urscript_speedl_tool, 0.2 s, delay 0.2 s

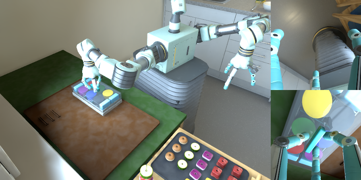R -243 678 858, 0 100 0, -65 0 -76, 37, tips 0 -26 147, 23 13 147, -23 13 147. L 487 601 799, 0 100 0, -77 0 -64, 142, tips 0 82 147, 71 -41 147, -71 -41 147. Base. Camera 1547, -1 63 77, 100 2 0

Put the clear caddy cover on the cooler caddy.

speedl(in_tool([-0.002, 0.003, -0.043, 0.00, 0.00, 0.00]), a=5) # right
rq_move(168) # right
set_thumb([0.000, -0.020, -0.003]) # right
set_index([0.017, 0.009, 0.000]) # right
set_middle([-0.013, 0.008, 0.000]) # right
speedl(in_tool([0.000, 0.000, 0.000, 0.00, 0.00, 0.00]), a=5) # left
rq_move(0) # left
set_thumb([0.000, 0.000, 0.000]) # left
set_index([0.000, 0.000, 0.000]) # left
set_middle([0.000, 0.000, 0.000]) # left
set_base([0.000, 0.000, 0.00])
